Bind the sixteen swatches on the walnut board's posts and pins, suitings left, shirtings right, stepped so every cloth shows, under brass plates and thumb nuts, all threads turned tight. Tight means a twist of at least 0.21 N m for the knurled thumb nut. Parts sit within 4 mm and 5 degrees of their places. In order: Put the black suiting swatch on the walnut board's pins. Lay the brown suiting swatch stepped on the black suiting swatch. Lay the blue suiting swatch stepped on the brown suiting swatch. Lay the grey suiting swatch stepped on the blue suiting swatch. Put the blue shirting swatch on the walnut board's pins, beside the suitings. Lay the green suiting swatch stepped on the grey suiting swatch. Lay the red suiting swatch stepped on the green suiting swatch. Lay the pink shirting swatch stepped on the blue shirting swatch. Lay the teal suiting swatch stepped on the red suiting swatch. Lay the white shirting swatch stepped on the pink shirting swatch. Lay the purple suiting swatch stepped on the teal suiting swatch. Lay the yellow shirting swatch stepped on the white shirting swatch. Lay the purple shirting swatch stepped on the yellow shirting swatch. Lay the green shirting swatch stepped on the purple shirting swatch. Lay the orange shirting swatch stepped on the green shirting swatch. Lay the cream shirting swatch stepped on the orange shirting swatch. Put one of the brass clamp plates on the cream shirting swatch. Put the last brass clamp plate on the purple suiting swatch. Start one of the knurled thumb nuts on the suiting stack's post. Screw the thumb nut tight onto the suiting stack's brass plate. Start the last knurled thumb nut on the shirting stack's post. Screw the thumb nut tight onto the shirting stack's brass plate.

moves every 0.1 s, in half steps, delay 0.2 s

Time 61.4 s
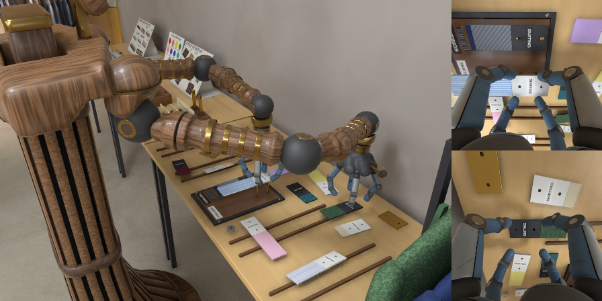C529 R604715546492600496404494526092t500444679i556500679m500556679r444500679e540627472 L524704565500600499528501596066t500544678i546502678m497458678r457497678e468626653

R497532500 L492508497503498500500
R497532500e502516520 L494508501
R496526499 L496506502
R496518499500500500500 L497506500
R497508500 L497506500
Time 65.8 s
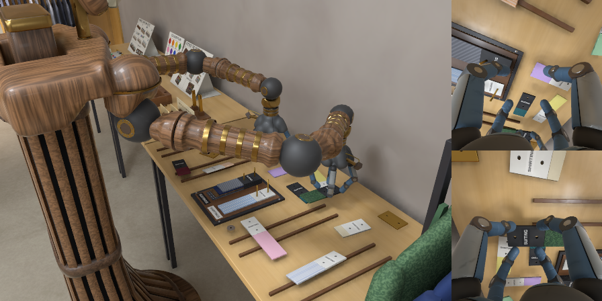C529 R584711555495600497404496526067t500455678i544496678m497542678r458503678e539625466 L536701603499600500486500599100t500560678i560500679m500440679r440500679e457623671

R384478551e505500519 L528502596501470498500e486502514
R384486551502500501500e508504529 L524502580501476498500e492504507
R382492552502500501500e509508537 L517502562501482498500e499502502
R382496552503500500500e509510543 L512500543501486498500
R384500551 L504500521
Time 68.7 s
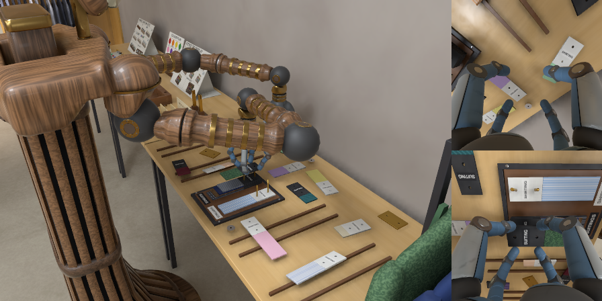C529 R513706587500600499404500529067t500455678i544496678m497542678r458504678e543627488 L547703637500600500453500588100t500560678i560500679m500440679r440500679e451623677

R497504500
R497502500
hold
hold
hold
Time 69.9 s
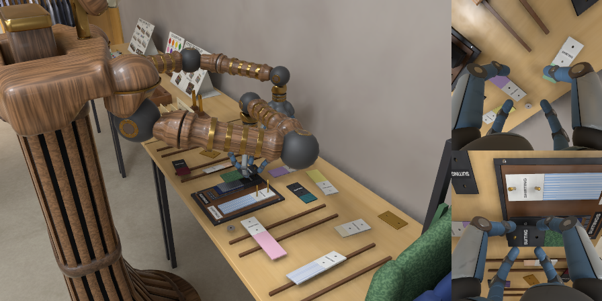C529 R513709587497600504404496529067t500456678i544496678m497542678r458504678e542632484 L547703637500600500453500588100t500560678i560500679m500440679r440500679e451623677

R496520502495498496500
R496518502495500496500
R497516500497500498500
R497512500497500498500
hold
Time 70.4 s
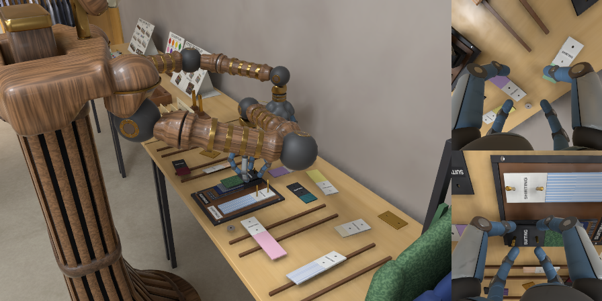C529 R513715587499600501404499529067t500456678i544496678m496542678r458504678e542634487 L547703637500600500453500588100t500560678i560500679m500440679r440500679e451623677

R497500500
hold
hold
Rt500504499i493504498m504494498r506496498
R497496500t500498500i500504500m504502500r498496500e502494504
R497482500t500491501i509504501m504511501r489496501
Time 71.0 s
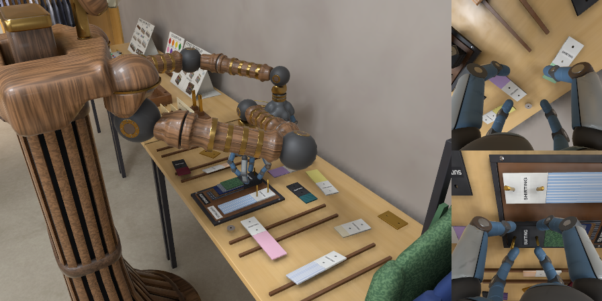C529 R513717587500600500404500529067t500456678i544496678m496542678r458504678e542634489 L547703637500600500453500588100t500560678i560500679m500440679r440500679e451623677

R497466500t500489501i511504501m504514501r486496501
R493450502500498500500t500491501i511502501m502513501r488499501
R484442508500492500500t500496500i506500500m500506500r494500500
R455458525497476500500i502500500
R421482542496460499500e504486582
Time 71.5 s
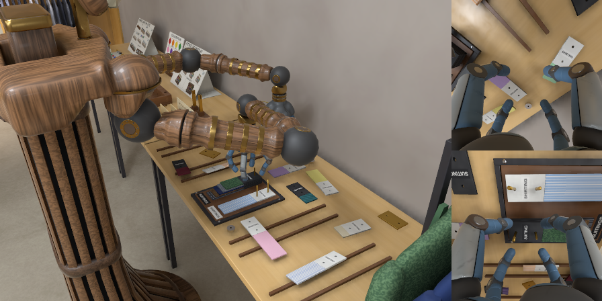C529 R512710588500600500404500528089t500446679i554500679m500554679r446500679e542630489 L547703637500600500453500588100t500560678i560500679m500440679r440500679e451623677

R402498553496450499500e498488606
R398506555496448499500
R398508555497448500500
R399510553497448500500
R399512553497448500500e470508609
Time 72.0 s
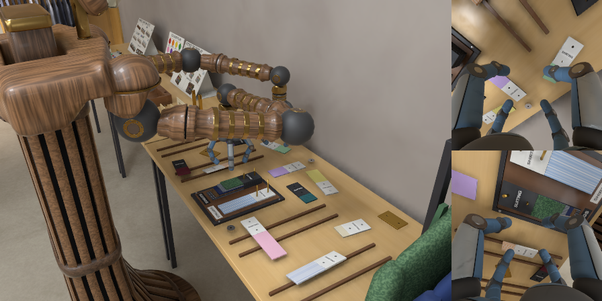C529 R492706599501600497400501491092t500444679i556500679m500556679r444500679e542626511 L547703637500600500453500588100t500560678i560500679m500440679r440500679e451623677

R399514553496450502500e463506608
R401516552496450502500e456506608
R401516552498450503500e449508603
R404516551498450503500e444510596
R408518549498452503500e443508588
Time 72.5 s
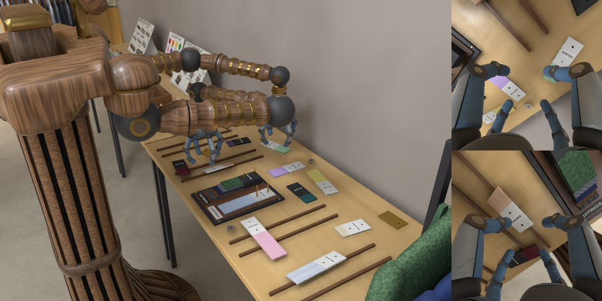C529 R467709613503600494415499448092t500444679i556500679m500556679r444500679e532627544 L547703637500600500453500588100t500560678i560500679m500440679r440500679e451623677

R418516542499458502500
R432512535499466502500
R449508526500474503500
R465506516500482503500
R482502506502490501500
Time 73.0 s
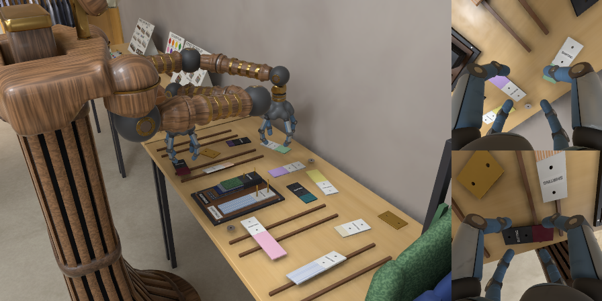C529 R441714628505599491448494414092t500444679i556500679m500556679r444500679e516629568 L547703638500600500453500588100t500560678i560500679m500440679r440500679e451624677

hold
hold
hold
hold
hold
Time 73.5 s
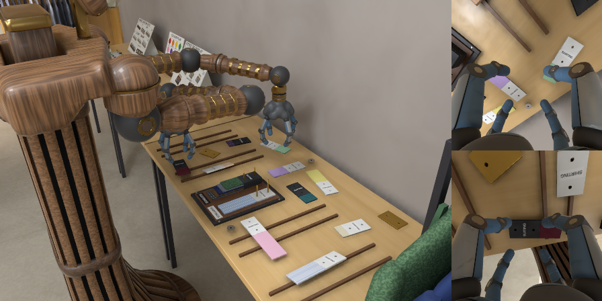C529 R436715630505600491457494410092t500444679i556500679m500556679r444500679e513630572 L547703637500600500453500588100t500560678i560500679m500440679r440500679e451624677

hold
R499500494
hold
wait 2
R500512497
R500528497
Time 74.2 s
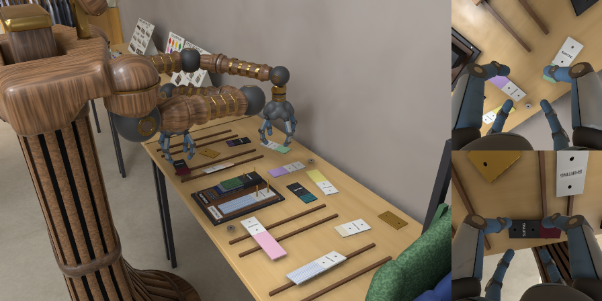C529 R436715630504600492457494410092t500444679i556500679m500556679r444500679e513630572 L547703638500600500453500588100t500560678i560500679m500440679r440500679e451624677

R500534497503502500500
R501534496
R498528496e500510497
R498520496
R500508497
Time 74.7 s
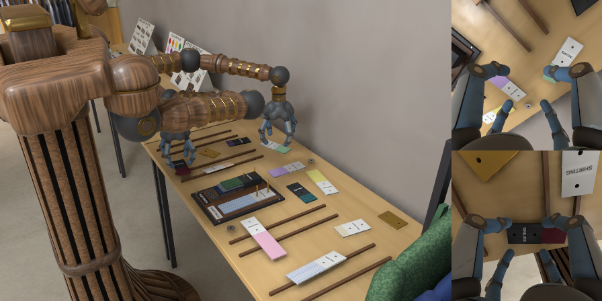C529 R436723630505600492456495410092t500444679i556500679m500556679r444500679e513635571 L547703638500600500453500588100t500560678i560500679m500440679r440500679e451624677

hold
hold
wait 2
Rt500505500i494500500m500494500r505500500
Rt500511500i488500500m500489500r511500500
Rt500512500i488500500m500488500r512500500
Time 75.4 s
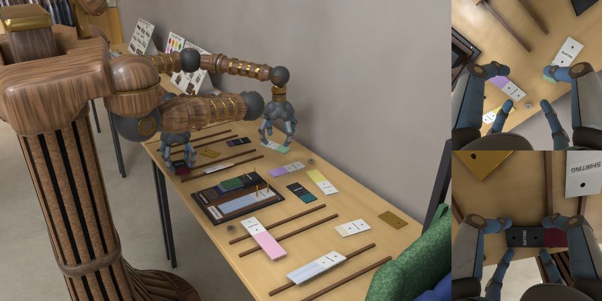C529 R436725630504600493456495410092t500444679i556500679m500556679r444500679e512635571 L547703638500600500453500588100t500560678i560500679m500440679r440500679e451624677

Rt500501499i497500499m500497499r502500499
Rt500501498i494500497m500494497r504500498
R500502497r504500498
Rt500505499i493501498m501493498r507500498
Ri493501499m501493499r507500499
Rt500505499i492501498m501492498r508499498
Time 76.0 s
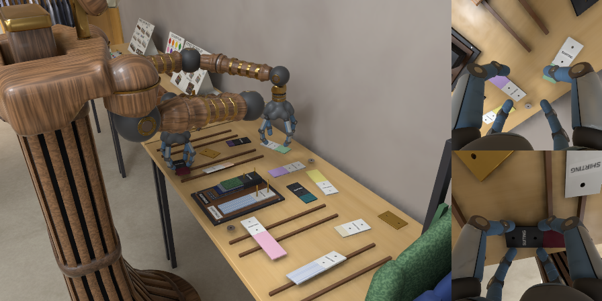C529 R436725630504600492456495410074t500453677i546499678m499546677r453501678e512635571 L547703637500600500453500588100t500560678i560500679m500440679r440500679e451624677

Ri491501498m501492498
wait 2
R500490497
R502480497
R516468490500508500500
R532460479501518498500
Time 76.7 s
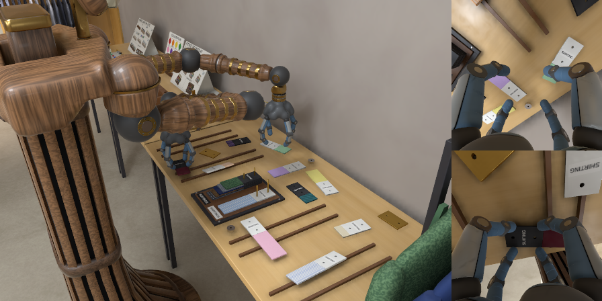C529 R436724630505600492456495410069t500456677i544497678m498544677r455502678e512635571 L547703638500600500453500588100t500560678i560500679m500440679r440500679e451624677

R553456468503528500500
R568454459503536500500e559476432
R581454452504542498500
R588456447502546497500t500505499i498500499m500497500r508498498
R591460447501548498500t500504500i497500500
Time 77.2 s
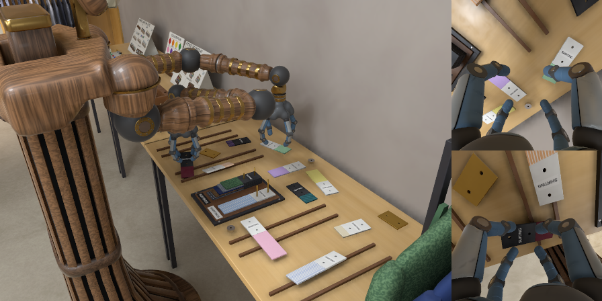C529 R447714624503600494438497421063t500456677i538500676m500539676r456502677e522630560 L547703638500600500453500588100t500560678i560500679m500440679r440500679e451624677

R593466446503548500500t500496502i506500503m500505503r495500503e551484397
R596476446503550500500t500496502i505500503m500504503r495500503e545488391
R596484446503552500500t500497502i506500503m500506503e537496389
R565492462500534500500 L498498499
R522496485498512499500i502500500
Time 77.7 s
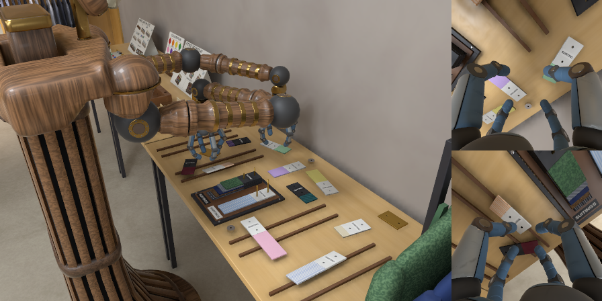C529 R473704609502600497409501458064t500457678i540500678m500540678r459500678e538625532 L547703637500600500453500588100t500560678i560500679m500440679r440500679e451624677

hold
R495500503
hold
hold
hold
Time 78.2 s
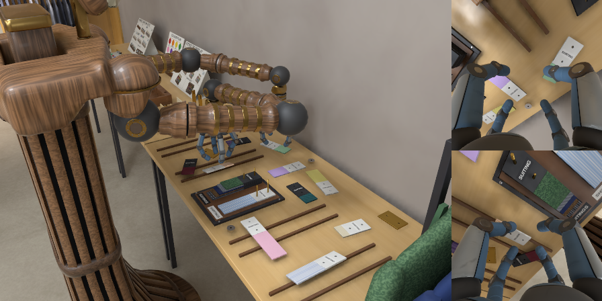C529 R482703604502600497404501473066t500457679i543500679m500543679r458500678e540625522 L547703637500600500453500588100t500560678i560500679m500440679r440500679e451623677

R485498509500494500500t500494500i505500500m500506499r494500500
R471500521498490499500t500489500i511500500m500511499r488500500
R457506532498484499500t500488500i512500500m500512500r487500500
R446512539497478500500
R434518548496476499500t500497500
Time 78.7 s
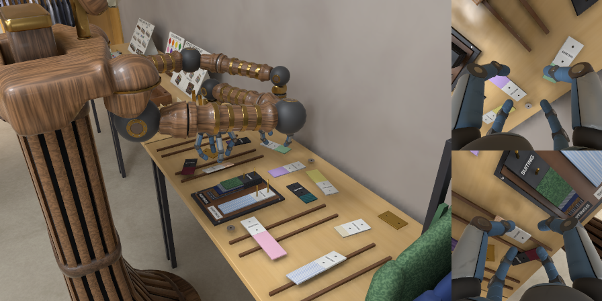C529 R479703607502600496405501469076t500452679i547500679m500547678r453500678e539625527 L547703637500600500453500588100t500560678i560500679m500440679r440500679e451623677

R427524554496472499500e458506595
R425528556496470499500
R428528553497472500500
R437526544497476500500
R449522536498480499500
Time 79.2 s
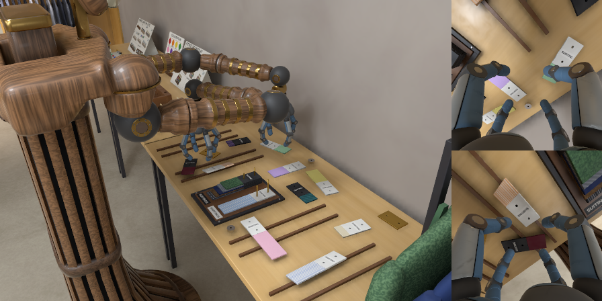C529 R462709621504600492416499446092t500444679i556500679m500555679r444500679e529627551 L547703638500600500453500588100t500560678i560500679m500440679r440500679e451623677

R462518526500486500500
R472512519502490501500
R485506509502494501500e491498511
Re499496502
hold
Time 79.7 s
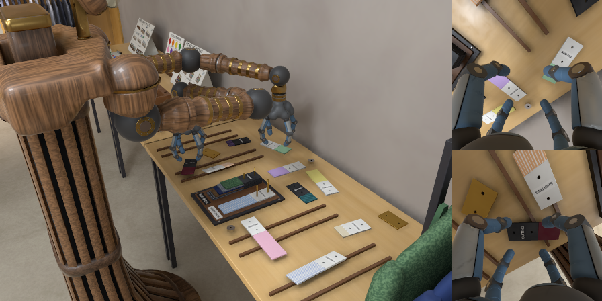C529 R448715631506599490426497432092t500444679i556500679m500555679r444500679e518631566 L547703638500600500453500588100t500560678i560500679m500440679r440500679e451623677

hold
hold
R498512499
R498526499502498501500
R497532498
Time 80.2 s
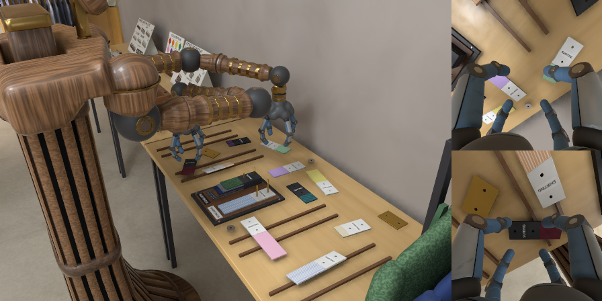C529 R448715631505599491427497432092t500444679i556500679m500555679r444500679e518630566 L547703638500600500453500588100t500560678i560500679m500440679r440500679e451623677

R498532496
R500526497
R500518497
R500508497
R500502497
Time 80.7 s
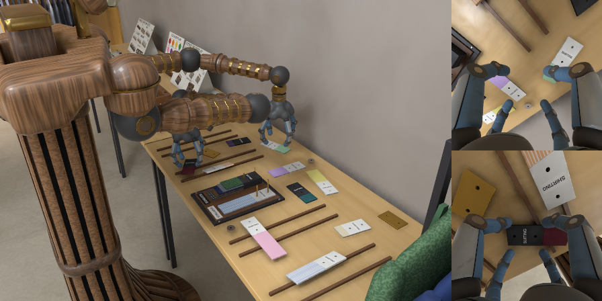C529 R448724631505599491427497431092t500444679i556500679m500555679r444500679e517635566 L547703638500600500453500588100t500560678i560500679m500440679r440500679e451623677

hold
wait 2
Rt500506500i495500500m500494500r505500500
Rt500512500i489500500m500489500r511500500
Rt500512500i488500500m500488500r511500500
Rt500505500i495500500m500495500r505500500
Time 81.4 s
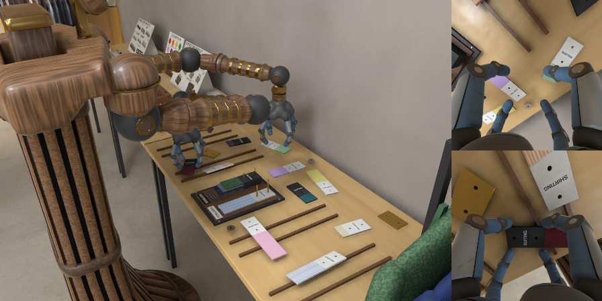C529 R448725631505599491427497431086t500447679i554500679m500553679r446500679e517636565 L547703638500600500453500588100t500560678i560500679m500440679r440500679e451623677

Rt500502499i498501499m501497498
Rt500504498i494501498m501493497r506499498
hold
Rt500506498i492501498m501491498r508499498
Rt500506499i491501498m501491498r509499498
Rt500506498i490501497m501490497r509499497
hold
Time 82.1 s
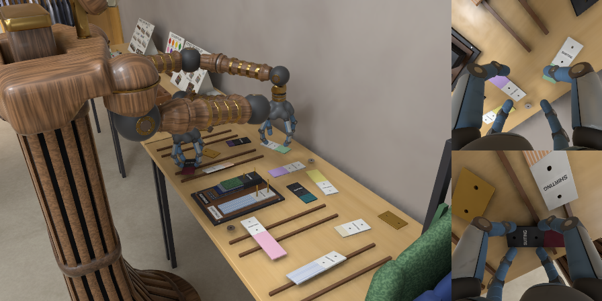C529 R448725631505599491427497431069t500456678i546499678m499545678r453501678e517636565 L547703638500600500453500588100t500560678i560500679m500440679r440500679e451623677

hold
R500490497
R501478496
R516466487502508501500e518482484
R533456475502516501500e532478466
R553452462503524500500e546476445
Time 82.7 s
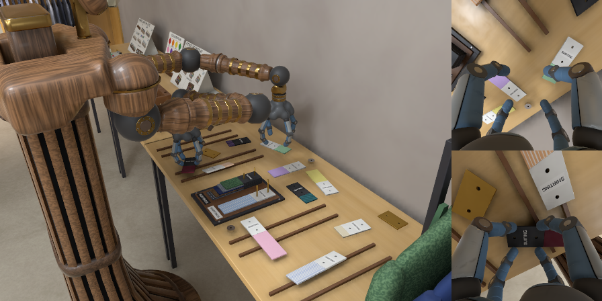C529 R448722631505600491427498432066t500458678i544497678m497543678r455503678e517635565 L547703638500600500453500588100t500560678i560500679m500440679r440500679e451623677

R570450450504532498500
R580450444504536498500
R585452440503538500500
R588460437503542500500e550480394
R591470437503544500500e544484389
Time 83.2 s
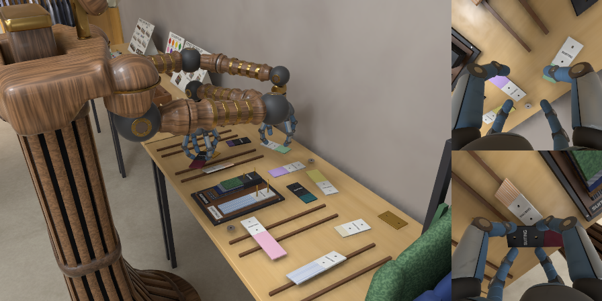C529 R466708619503600495411501455066t500458678i544496678m497543678r455503677e530628548 L547703637500600500453500588100t500560678i560500679m500440679r440500679e451623677

R595482435503544500500e537496382
R595492435503544500500e529498383
R594498436503544500500
R590500438503542500500
R577502444502536501500
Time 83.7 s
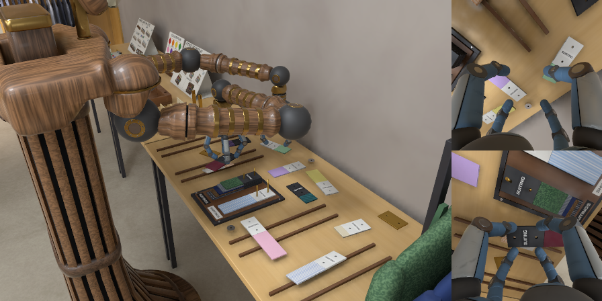C529 R490703603501600498400501492066t500458678i543496678m497543678r456503677e542625515 L547703637500600500453500588100t500560678i560500679m500440679r440500679e451623677

R564502454502530501500
R550502466500524500500e499500446
R534502476501518498500e498498468
R517500488e498502483
hold
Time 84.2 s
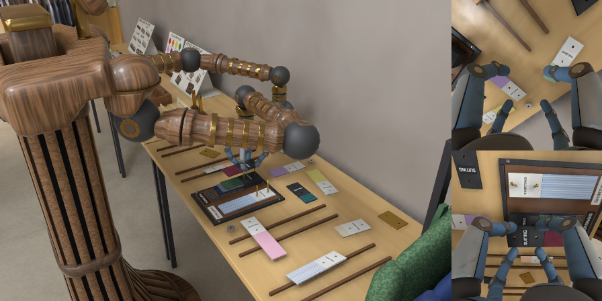C529 R512704588500600500404500526066t500458678i543497677m497543678r456503677e543627490 L547703637500600500453500588100t500560678i560500679m500440679r440500679e451623677

R497498500498500499500
hold
hold
hold
hold
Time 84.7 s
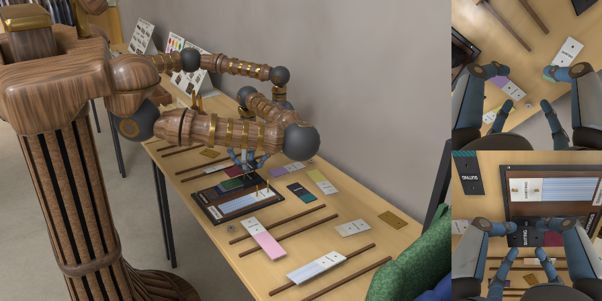C529 R513704587500600500404500529066t500458678i543497677m497543678r457503677e543627488 L547703637500600500453500588100t500560678i560500679m500440679r440500679e451623677

R496498502
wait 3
R497502500497502500500
R494506501497504500500
R494508501
R497508500
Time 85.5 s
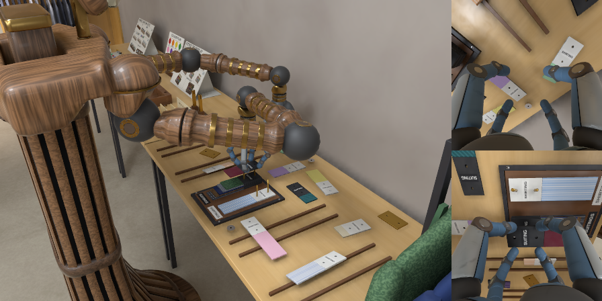C529 R513704587500600499404501530066t500458678i543496677m497543678r457503677e543627489 L547703637500600500453500588100t500560678i560500679m500440679r440500679e451623677

R500508500
R497506500
R497506500
R497504500
hold
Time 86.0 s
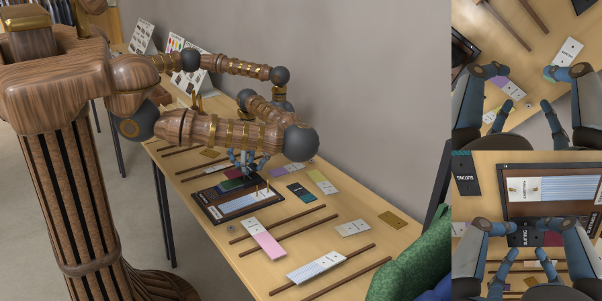C529 R512707587500600499405500530066t500458678i543496677m497543678r456503677e543628489 L547703637500600500453500588100t500560678i560500679m500440679r440500679e451623677

hold
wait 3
R498504499506500502500
R500508497510502503500
R498512496508502503500
R497516498
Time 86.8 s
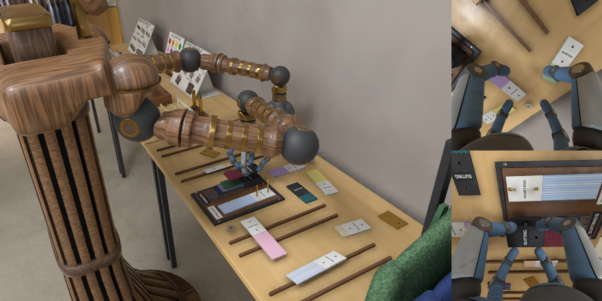C529 R512708587500600501405499530066t500458678i543496677m497543678r456503677e542630487 L547703637500600500453500588100t500560678i560500679m500440679r440500679e451623677

R497518500498500499500
R498518503497498498500
R498516503495498496500e503496522
R496514502495500496500
R496510502497500498500
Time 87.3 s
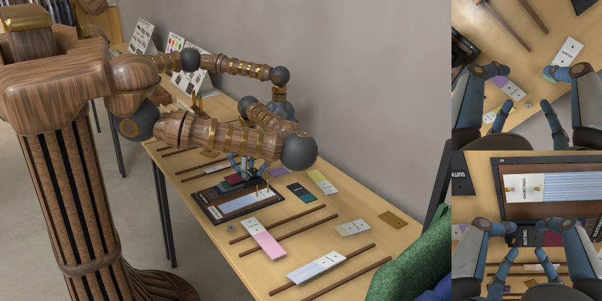C529 R513713587499600502405498530066t500458678i543496677m497543678r456503677e541633486 L547703637500600500453500588100t500560678i560500679m500440679r440500679e451623677

R497508500497500498500
hold
hold
Rt500504499i494504498m503493498
R497494500t500500499i498504499m503497499r502497499
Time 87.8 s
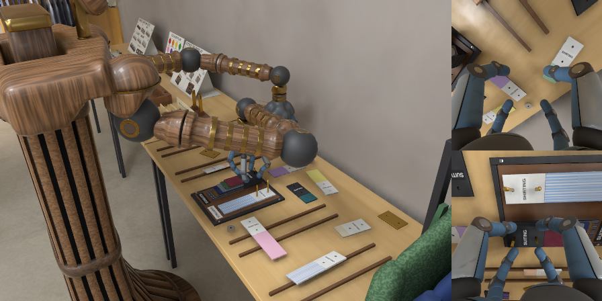C529 R512716587501600499405501530066t500458678i543496677m497543678r456503677e542633489 L547703637500600500453500588100t500560678i560500679m500440679r440500679e451623677

R497480500t500492501i507504501m503506501r495497501
R497462498t500487501i512504501m503512501r489497501
R497446488500508500500t500488501i512503501m503513501r488498501
R499440472499520502500i508501501r492499501
R501462434499542502500m501504500e495486435
R501492402500564500500m500501500
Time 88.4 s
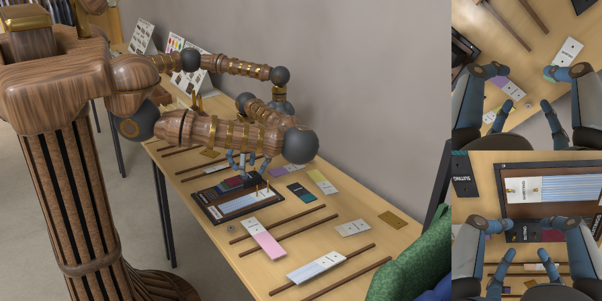C529 R512708586501600499406501533087t500446679i553500678m500552678r447500678e542629488 L547703637500600500453500588100t500560678i560500679m500440679r440500679e451623677

R502508384500574500500
R503512380502576501500
R502516382500578500500
R500520383499578502500e438526375
R501522386499576502500e429522380
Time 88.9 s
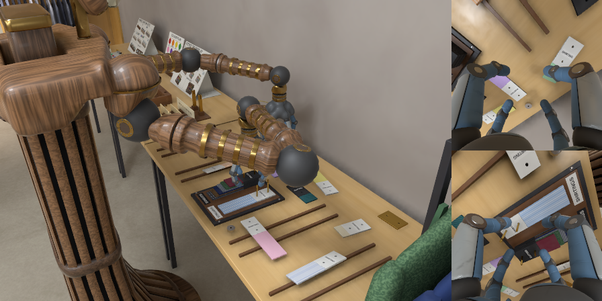C529 R513705560501600500439500580093t500444679i556500679m500556679r444500679e536632459 L547703637500600500453500588100t500560678i560500679m500440679r440500679e451623677

R500524388497574500500
R501522399497566500500
R501518414500556500500
R500514436500542500500
R499510456497528500500
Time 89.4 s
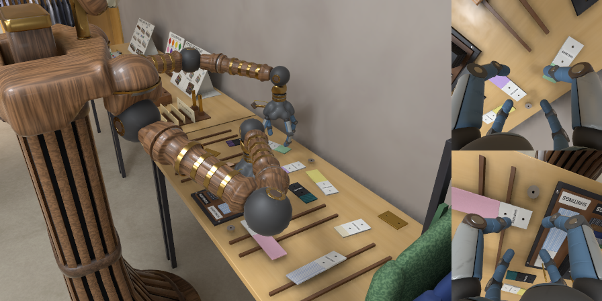C529 R514711529500600501507499600093t500444679i556500679m500556679r444500679e514639425 L547702637500600500453500588100t500560678i560500679m500440679r440500679e451623677

R499504479497514500500
R498500496
hold
hold
hold
